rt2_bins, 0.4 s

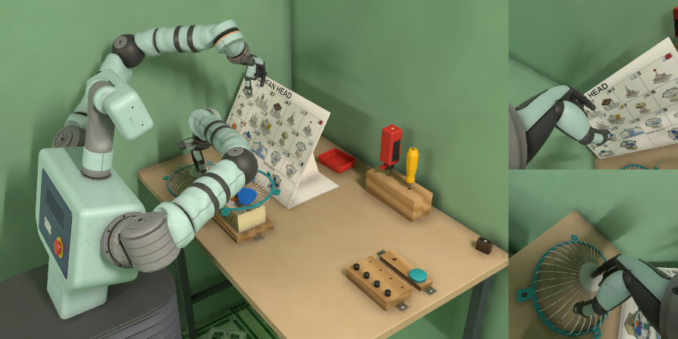R 461 219 58, -4 -20 -98, 17 96 -21, 36, tips 13 6 104, 13 73 105, 5 37 62. L 630 151 312, 0 0 -100, -94 -34 0, 28, tips 13 -11 104, 12 -68 105, 5 -37 62. Base. Camera -167 -1153 1006, 43 73 -54, 84 -54 -5

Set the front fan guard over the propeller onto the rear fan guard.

0 128 128 118 128 128 128 139 128 128 128 128 128 128 128 128 128 128 128 128 128 128 128 165 128 128 128 128 128 128 128 128 128 128 128 128
